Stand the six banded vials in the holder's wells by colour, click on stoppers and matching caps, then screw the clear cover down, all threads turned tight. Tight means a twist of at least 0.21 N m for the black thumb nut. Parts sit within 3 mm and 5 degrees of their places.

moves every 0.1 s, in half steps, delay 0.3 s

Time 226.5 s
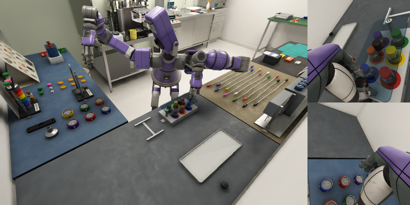C540 R419591451500600500494500400096t515488623i521606624m504606625r487607622e413589533 L560644439500600501517499599017t522470624i523435625m506439624r490460559e637609473

L496498501501520503500t490472489i498518494m500510496r500499499
L497500501500520500500t489472489m500509496
L497500501500522500500t488473489i499517494r500499499
L497500501500522500500t487474489m501508496r500499499
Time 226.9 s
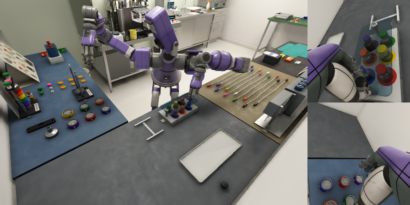C540 R419591451500600500494500400096t515488623i521606624m504606625r487607622e413589533 L560644439500600501536499593017t523469624i523435626m505439624r490459557e641613477

L497500501502520501500t486475490i499516495
L497500501502520501500t485476490
L497500503500522500500i498515495m501507497
L497500503500522500500
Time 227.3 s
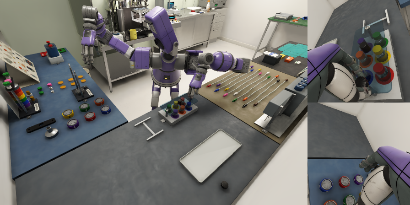C540 R419591451500600500494500400096t515488623i521606624m504606625r487607622e413589533 L560644438500600500549500587017t523469624i524435626m505439624r490457556e642615479

L497500503500522500500
L500500500500500500500
hold
hold
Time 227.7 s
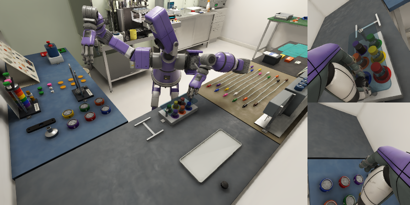C540 R419591451500600500494500400096t515488623i521606624m504606625r487607622e413589533 L560644438500600500560500580017t523469624i524434626m505439624r490457556e643616480

hold
hold
L499500502500500500500t491478492i498514496
Lt493490497i499507498m500503498
Lt500501500i500499500m500499500
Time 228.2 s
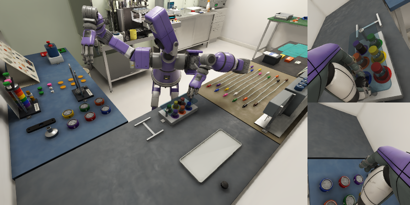C540 R419591452500600500494500400096t515488623i521606624m504606625r487607622e413589533 L560644438500600500558500582017t522469624i524435626m506439625r490457556e643616480

hold
Lt499502500i500499500m500498500
L497496501500504500500t499502500i500499500m500498500
L498484499t499504500i500497500m500496500
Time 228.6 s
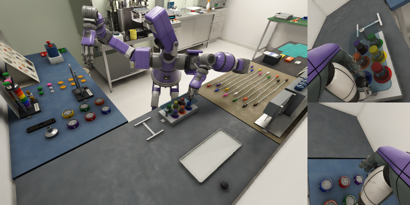C540 R419591451500600500494500400096t515488623i521606624m504606625r487607622e413589533 L560644438500600500557500582020t524471624i524433626m505438625r490457556e643616480

L500470500t496509500i500491499m501489500r500502504
L500456500t494511500i500490499m501486500r500501505
L500452500t494508500i500494499m501490500r500501505
L500458500i500498500r500501506
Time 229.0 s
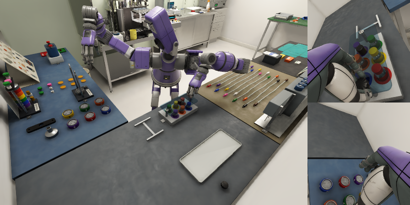C540 R419591452500600500494500400096t515488623i521606624m504606625r487607622e413589533 L560642438500600500558500581027t523474624i524430626m505434625r490457556e643616480

L500468500t498502500r500501505
L500484500
Lr500500502
L500500500t499500500
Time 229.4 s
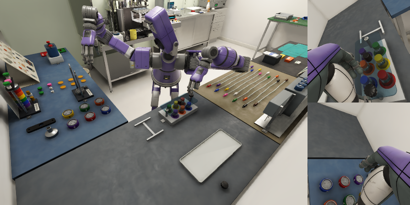C540 R419591451500600500494500400096t515488623i521606624m504606625r487607622e413589533 L560633439500600500558500581046t516483624i524422625m506422625r490459563e642613479

hold
B501500500
B507497500
B519491501
L497502495502500501500 B533484501
L496502492 B545479501
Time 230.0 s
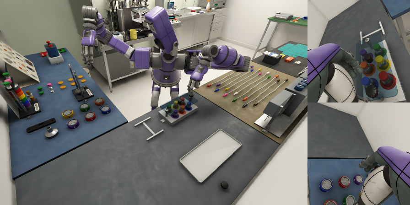C540 R419591451500600500494500400096t515488623i521606624m504606625r487607622e413589533 L560632439500600500558500581047t515484624i524422625m506422625r490460566e641612478

L497502495 B553476501
B556475502
B552476501
B546478501
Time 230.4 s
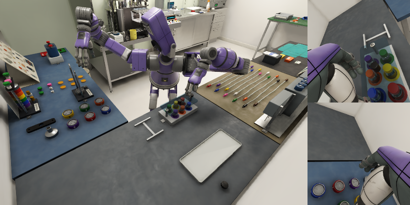C540 R413591440500600500494500400096t515488623i521606624m504606625r487607622e406589522 L554632427500600500558500581047t515484624i524422625m506422625r490460566e635612467

B538482501
B525489501
B511496500
hold
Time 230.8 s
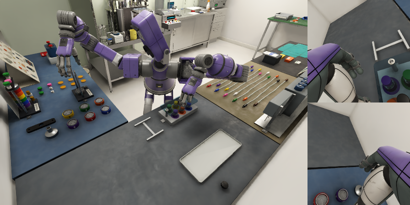C540 R402592417500600500494500400096t515488623i521606624m504606625r487607622e395589499 L542632405500600500558500582047t515484624i524422625m506422625r490460566e624612446

hold
hold
hold
hold
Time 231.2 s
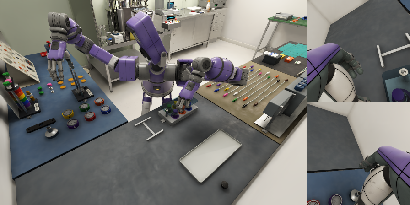C540 R398591410500600500495500400096t515488623i521606624m504606625r487607622e392589492 L539632399500600501558499582047t515484624i524422625m506422625r490460566e620612439

hold
L508504482500496500500
L520510458500490500500
L530518432500484500500
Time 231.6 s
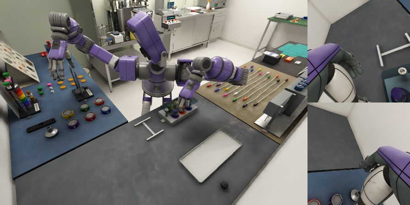C540 R399591411500600500495500400096t515488623i521606624m504606625r487607622e392589493 L540632399500600500558500582047t515484624i524422625m506422625r490460566e621612439

L537520415500480500500
L543524402500476500500
L548524395498474499500e492508485
L548526395498474499500
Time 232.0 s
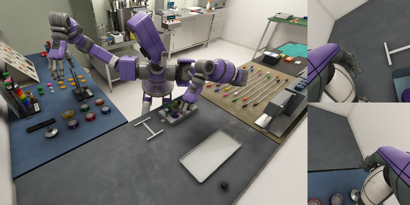C540 R399591411500600500495500400096t515488623i521606624m504606625r487607622e392589493 L543634391500600501552500585047t515484624i524422625m506422625r490460566e620614438

L548524395498474499500
L546526395498474499500
L546526393498474499500
L546526393498474499500e466500462
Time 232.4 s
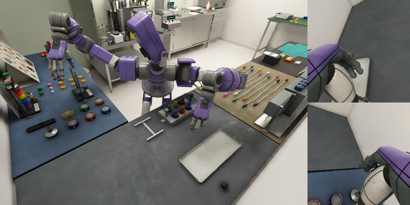C540 R399591411500600500495500400096t515488623i521606624m504606625r487607622e392589493 L553639370500600501536499593047t515484624i524422625m506422625r490460566e618616435

L548524394498474499500
L549524392498472499500
L546526395498474499500
L542522400496476499500
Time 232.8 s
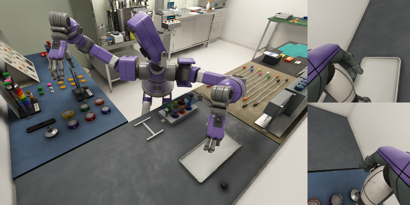C540 R399591411500600500495500400096t515488623i521606624m504606625r487607622e392589493 L562644348500600501519499598047t515484624i524422625m506422625r490460566e613617427

L538520413496478499500
L529514434496482499500
L518510455498488499500
L507502477
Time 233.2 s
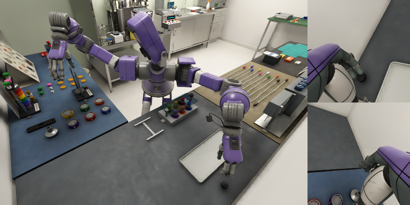C540 R399591411500600500495500400096t515488623i521606624m504606625r487607622e392589493 L572649326500600501500499600047t515484624i524422625m506422625r490460566e602618417

L502500492
hold
hold
L495512496t500495500i500505500m500504500
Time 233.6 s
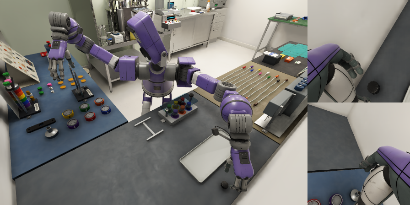C540 R399591411500600500495500400096t515488623i521606624m504606625r487607622e392589493 L576652316500600501491499600047t515484624i524422625m506422625r490460566e593619411

L489526494e497504497
L487538494i500505500m500504500
L489542496t500499500i499500500m500500501
L492540498500498500500t500493499i499503500m500503500r500500499
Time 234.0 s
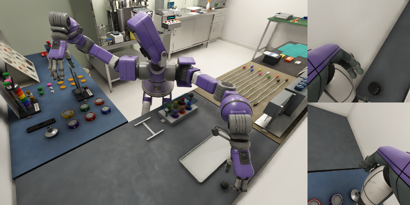C540 R399591411500600500495500400096t515488623i521606624m504606625r487607622e392589493 L576652316500600500491500600045t515483624i524423625m506423625r490460566e593619411

L498528499t499500500i499500500m500501500r500501500
L500516500t500494499i500504500m500504499r500500499
Lt500502500i501500500m500501500r500500501
hold
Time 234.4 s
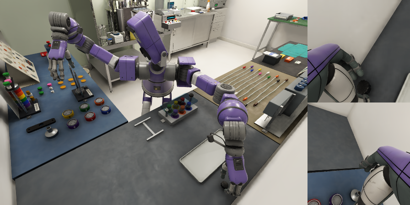C540 R399591411500600500495500400096t515488623i521606624m504606625r487607622e392589493 L574661315500600500491500600036t515478624i523428625m506426625r490460566e593622410

Lt500503501
Lt500499500i500502500m500502500
Lt500496500i500504500m500504500
L499498502500498500500t500495500i500504500m500504500
Li500504500m500504500
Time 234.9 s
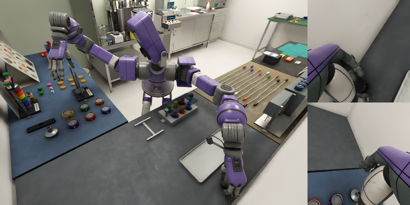C540 R399591411500600500495500400096t515488623i521606624m504606625r487607622e392589493 L574663315500600500490500600034t515478624i524429625m506428625r490460567e593623411

L500500500t500497500i500504500m500504500
Lt500497500i500504500m500504500
Lt500499500i499500500m500499500r500500499
L499498502t501493498i499502499m500502499r500500498
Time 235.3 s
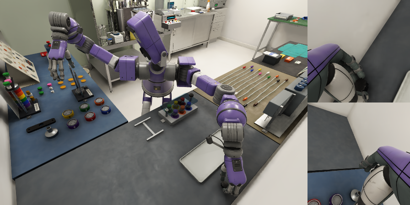C540 R399591411500600500495500400096t515488623i521606624m504606625r487607622e392589493 L574662315500600500489500599025t515473624i524434625m506433625r490460567e593623411

L495482509500498500500t501486496i499506498m500505498r500500497
L486462523500492500500t501483495i499509498m500508497r500500497
L469456553500480500500r500500497
L453462582500468500500t502484496i499509498m499509497r500500497
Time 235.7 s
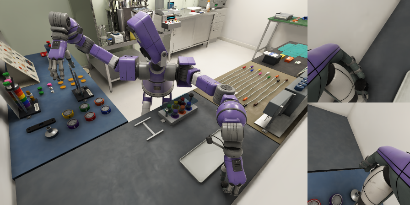C540 R399591411500600500495500400096t515488623i521606624m504606625r487607622e392589493 L574662315500600500489500599022t515472624i523435625m506434625r490460565e593623411

L444470600500460500500i499509497r500500497e530470524
L440474605500458500500t502484495r500500497
L439476609502456501500m500508497r500499497
L438478610502456501500
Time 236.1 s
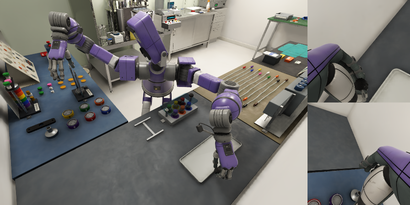C540 R399591411500600500495500400096t515488623i521606624m504606625r487607622e392589493 L566654328500600499473501596020t515471624i524436625m506435625r490460561e599619415

L436476610502456501500e476470490
L434476611502456501500r500499498e465446491
L437476608504456499500e455422496
L437474612504454499500e446418498
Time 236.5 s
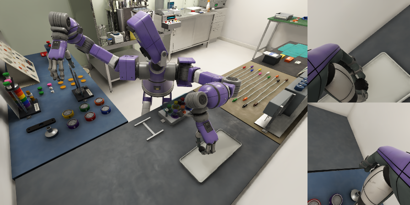C540 R399591411500600500495500400096t515488623i521606624m504606625r487607622e392589493 L554649350500600498444501583020t515471624i524436625m506436625r490459558e601614417

L437474612504454499500e438426497
L436476610502456501500e432424504
L437478608502458501500e427420513
L439476609502456501500e423424518
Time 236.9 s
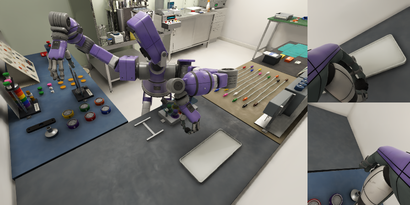C540 R399591411500600500495500400096t515488623i521606624m504606625r487607622e392589493 L541644374500600499421501561020t515471624i524436625m506436625r490458556e592601416

L440478603504458499500e426438516
L446484592504464499500e433456513
L459498569504474501500
L474510544502484501500
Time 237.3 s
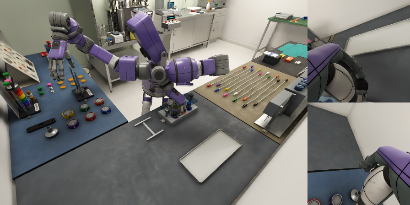C540 R399591411500600500495500400096t515488623i521606624m504606625r487607622e392589493 L528639396500600498406501534020t515471624i524436625m506436625r490458556e578585418

L487510521502492501500
L494504506
hold
hold
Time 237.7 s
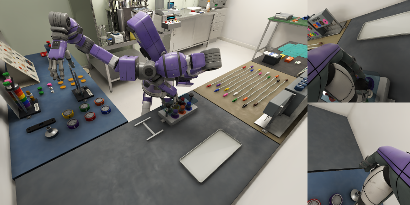C540 R399591411500600500495500400096t515488623i521606624m504606625r487607622e392589493 L521639409501600499402501518020t515471624i524436625m506436625r490458556e567579420

L498506499502500501500
L496512499501500503500
L498514499
L500512500
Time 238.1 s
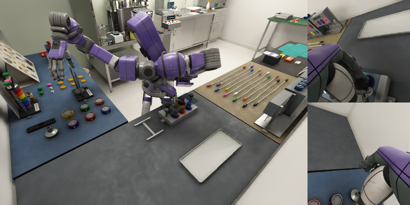C540 R399591411500600500495500400096t515488623i521606624m504606625r487607622e392589493 L520639409501600500402501517020t515471624i524436625m506436625r490458556e566579420

L500508500502500501500e497498501
hold
hold
L500500500500520500500
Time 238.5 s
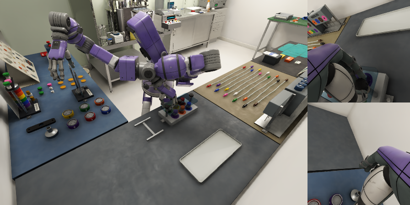C540 R399591411500600500495500400096t515488623i521606624m504606625r487607622e392589493 L520642409500600500401499517020t515471624i524436625m506436625r490458556e566580419

L500500500500544500500
L499502502499574502500
L499502502499598502500
L500500500499612502500e573522506
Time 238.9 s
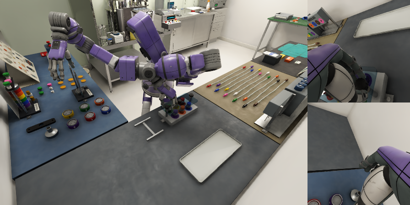C540 R399591411500600500495500400096t515488623i521606624m504606625r487607622e392589493 L520642409500600501404500527020t515471624i524436625m506436625r490458556e567579419

L500500500499614502500
L500502500499614502500e600566502
L500502500499616502500
L500500500499614502500e604600516
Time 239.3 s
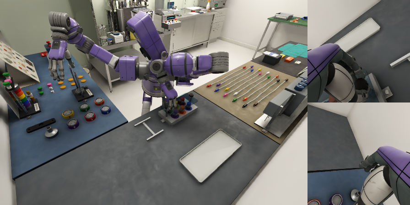C540 R399591411500600500495500400096t515488623i521606624m504606625r487607622e392589493 L520642409499600501444499583020t515471624i524436625m506436625r490458556e577582420

L500500500500614500500
L500502500500614500500
L500502500499614502500
L500500500499614502500
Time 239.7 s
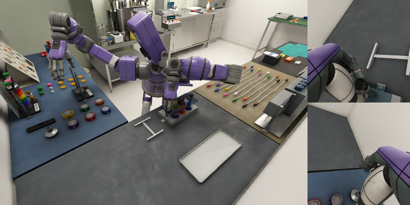C540 R399591411500600500495500400096t515488623i521606624m504606625r487607622e392589493 L520642409499600501524499597020t515471624i524436625m506436625r490458556e599598422

L500500500499616502500
L500502500499614502500
L498502499497616501500
L498500499497616501500e449524448
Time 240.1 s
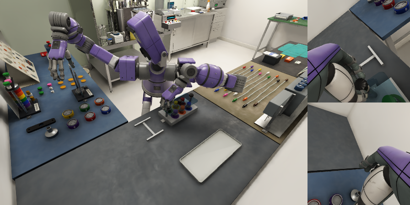C540 R399591411500600500495500400096t515488623i521606624m504606625r487607622e392589493 L520642409500600501588500548020t515471624i524436625m506436625r490458556e613615428

L498500499498614499500
L498498499498616499500e419512437
L498496499500608500500e419498445
L498496499500570500500
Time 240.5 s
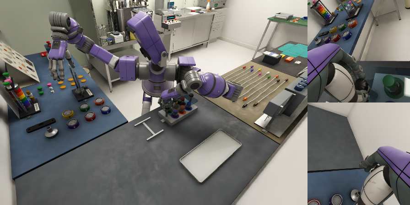C540 R399591411500600500495500400096t515488623i521606624m504606625r487607622e392589493 L520642409499600501594501467020t515471624i524436625m506436625r490458556e608624421

L499496502498526499500
hold
hold
L499500502t500487496i498507498m500505498r500499500
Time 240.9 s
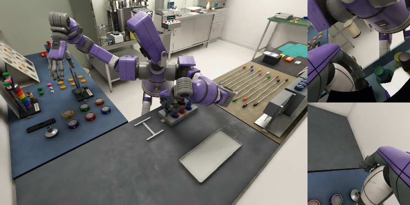C540 R399592411500600500495500400096t515488623i521606624m504606625r487607622e392589493 L520642409498600502558503419020t517471624i524436625m506437625r490458556e594625411

L499504502499494497500t500496499i499502499m500502499
L500504500499476496500t500501500i500499500m500499500r500501500
L500502500499452496500t500501500i501498500m500498500r500501500
L500502500499420497500t501501500i500498500m500498500e564488543
L502502501499400497500t501502500i500497500m500497500
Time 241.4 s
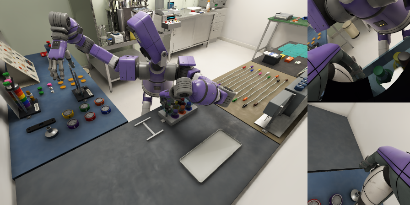C540 R399591411500600500495500400096t515488623i521606624m504606625r487607622e392589493 L520642409498600501559502419021t516472624i524436625m506437624r490457556e594625411

L502500501501388498500t501503500i500496500m500496500
L501498503500386500500t500502500r500500502
L499500502500386500500i500498500m500497500r500501505e546462554
L499500502500388500500t499501500i500499500r500501505
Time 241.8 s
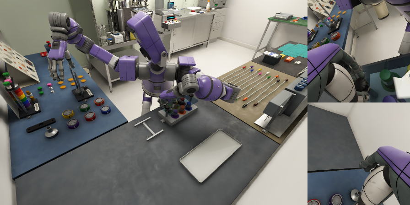C540 R399592411500600500495500400096t515488623i521606624m504606625r487607622e392589493 L520643409500600501591500458026t516475624i524434625m506434625r490458556e604623418

L500500500500386500500r500501506
L500500500500386500500r500501505
L498498499500386500500i499499500
L498498499500386500500m500500501r500500502e426422462
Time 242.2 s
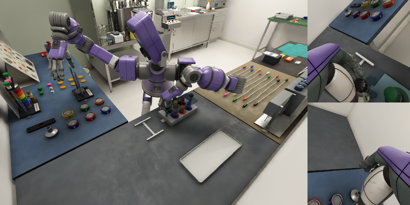C540 R399591411500600500495500400096t515488623i521606624m504606625r487607622e392589493 L520643409500600501593499538031t516477624i524430625m506430625r490459560e613616428

L498500499500386500500
L500500500500386500500e394420464
L498500499501386498500
L500500500501384498500
